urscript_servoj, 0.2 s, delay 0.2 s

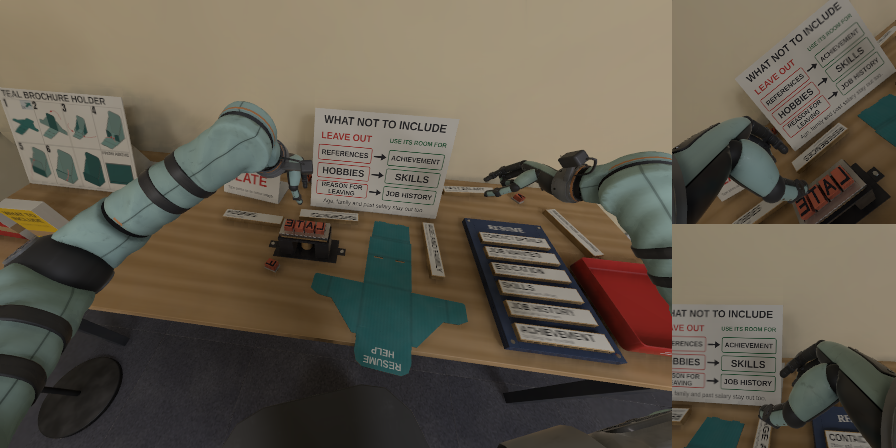R joints -1 65 32 117 92 -76 86, 468 -432 1038, 40 58 -71, 82 -57 -1, 27, tips 13 12 104, 13 66 106, 5 37 62. L joints 78 30 -45 98 83 -103 88, 541 -27 1014, -6 -17 -98, -95 30 0, 25, tips 13 -13 104, 13 -66 105, 5 -37 62. Torso joints 223. Base. Camera 153 -18 1344, 64 -15 -75, -19 -98 3
servoj([-0.0090, 1.1367, 0.5626, 2.0453, 1.6112, -1.3285, 1.4957]) # right
rq_move(171) # right
set_thumb([0.013, 0.012, 0.104]) # right
set_index([0.013, 0.066, 0.106]) # right
set_middle([0.005, 0.037, 0.062]) # right
servoj([1.3573, 0.5244, -0.7867, 1.7068, 1.4404, -1.7929, 1.5433]) # left
rq_move(176) # left
set_thumb([0.013, -0.013, 0.104]) # left
set_index([0.013, -0.066, 0.105]) # left
set_middle([0.005, -0.037, 0.062]) # left
set_torso([0.223])
set_base([0.000, 0.000, 0.0000])

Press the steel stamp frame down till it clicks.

halt
